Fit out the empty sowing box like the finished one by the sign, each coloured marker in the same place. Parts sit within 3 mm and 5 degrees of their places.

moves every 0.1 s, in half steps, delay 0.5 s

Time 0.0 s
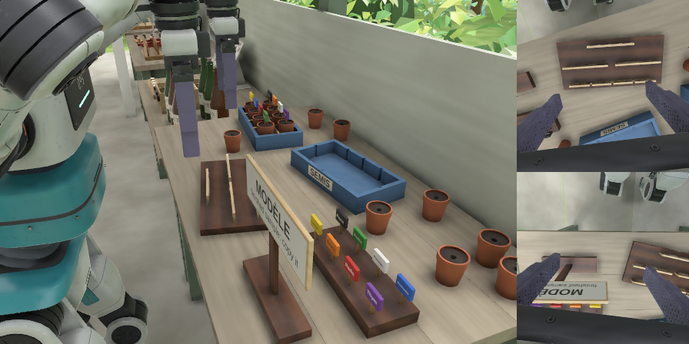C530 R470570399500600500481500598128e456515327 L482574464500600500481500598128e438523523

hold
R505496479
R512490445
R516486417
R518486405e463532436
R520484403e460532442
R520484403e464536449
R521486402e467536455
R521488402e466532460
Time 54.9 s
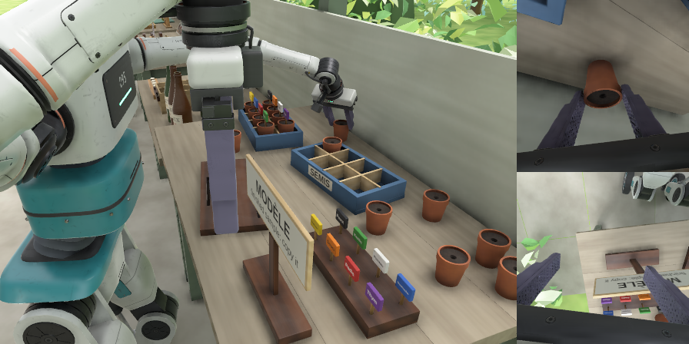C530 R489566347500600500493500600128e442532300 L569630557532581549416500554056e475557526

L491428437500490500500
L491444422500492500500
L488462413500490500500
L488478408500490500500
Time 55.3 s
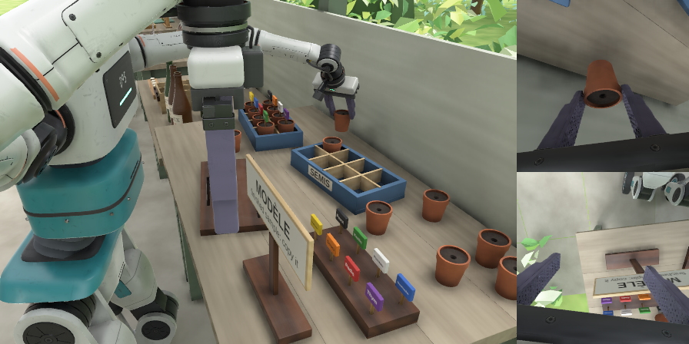C530 R490566347500600500493500600128e442532300 L569616555530581550414500551056e475548526

L487492403501492501500
L487502403500492500500
L489510402500490500500
L488520405500490500500
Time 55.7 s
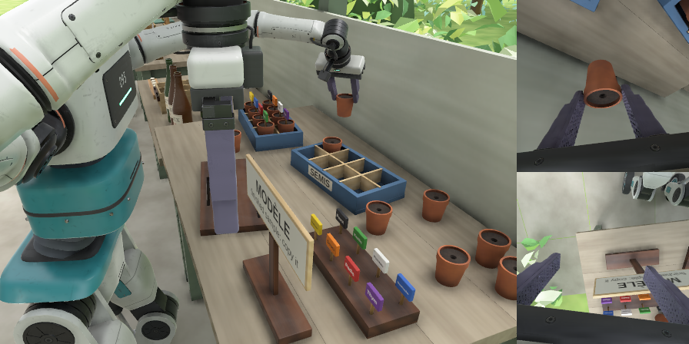C530 R489566347500600500493500600128e442532300 L567601540527581552411500545056e476540520

L488538413500492500500
L490552427500492500500
L493556454500494500500
L497548479500496500500
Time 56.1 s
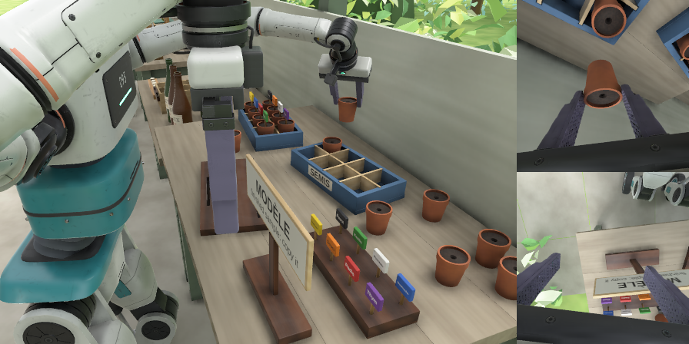C530 R490566347500600500493500600128e442532300 L564600519523581554408500539056e480540508

L499528493
hold
hold
hold
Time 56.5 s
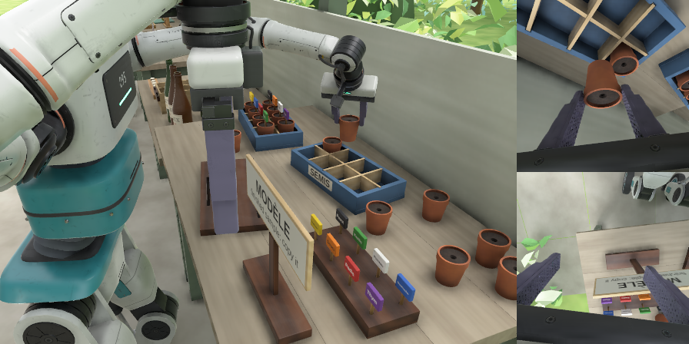C530 R489566347500600500493500600128e442532300 L562609500519581556405500532056e483546496

hold
L500518500
L500536500
L500546500
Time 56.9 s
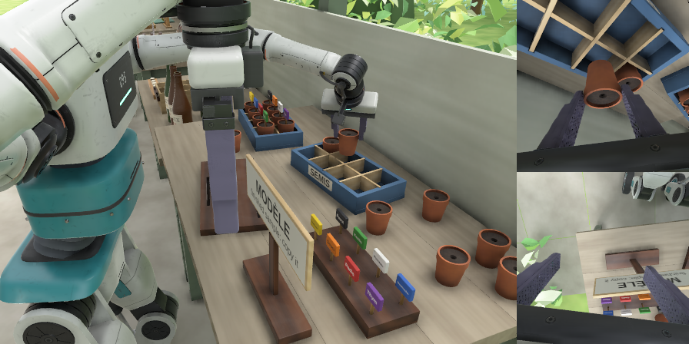C530 R489566347500600500493500600128e442532300 L562614499518581556405500531056e484548495

L500544500
L500538500
L500526500
L500514500
L500506500
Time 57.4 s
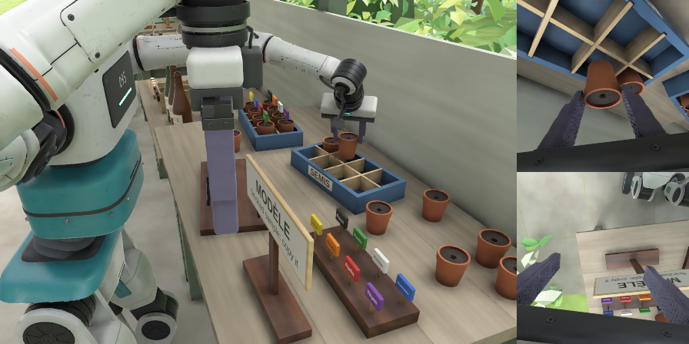C530 R490566347500600500493500600128e442532300 L562620499518581556405500531056e484552495

hold
hold
L500502500500500500510
L500502500500500500508
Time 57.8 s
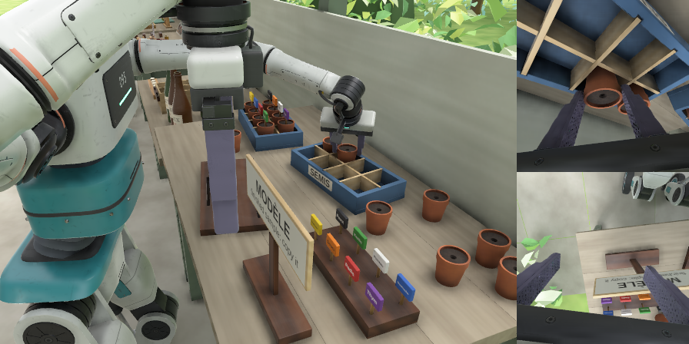C530 R490566347500600500493500600128e442532300 L562627499518581556405500531056e484555494

hold
hold
L500496500
L500474500
L499448501500498500512
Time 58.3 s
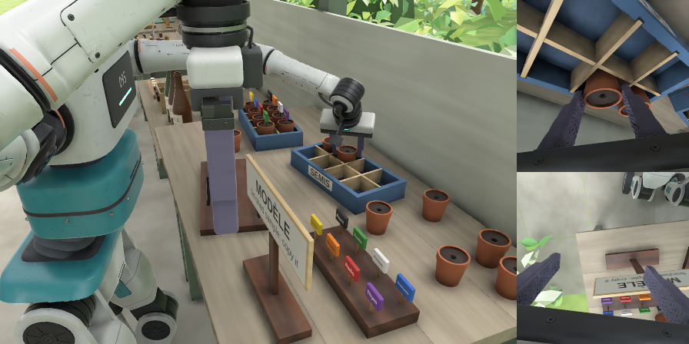C530 R489566347500600500493500600128e442532300 L562628499518581556405500531057e484556494

L490424501497494500500
L477412499494490500500e492438518
L456414500494488500500
L432428503494486500500
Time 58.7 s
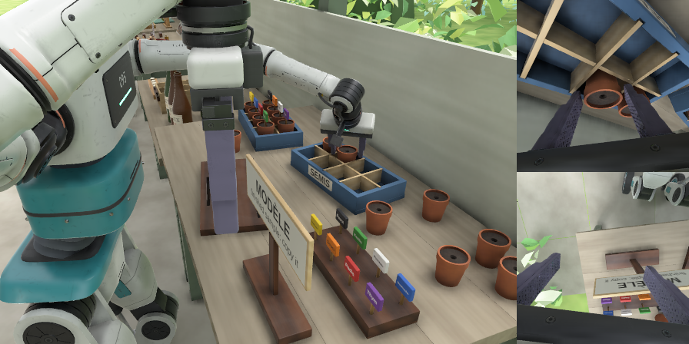C530 R489566347500600500493500600128e442532300 L562627499518581556405500531064e484554494

L412450502496486501500
L401470502496486501500
L395486504496486501500
L392496507494486503500
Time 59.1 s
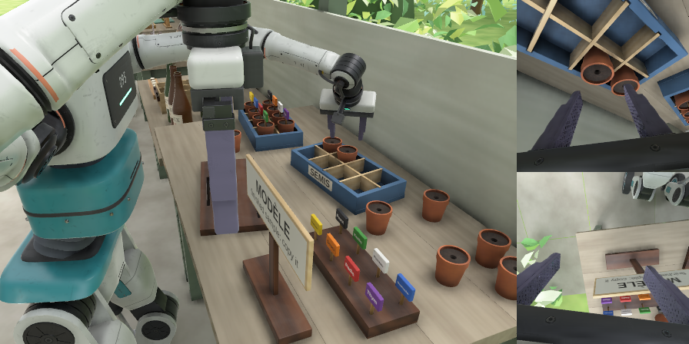C530 R490566347500600500493500600128e442532300 L558610499516582555403502526077e482541500

L393502514494486503500
L394504524494484503500
L398504537494484503500
L405502547494486503500
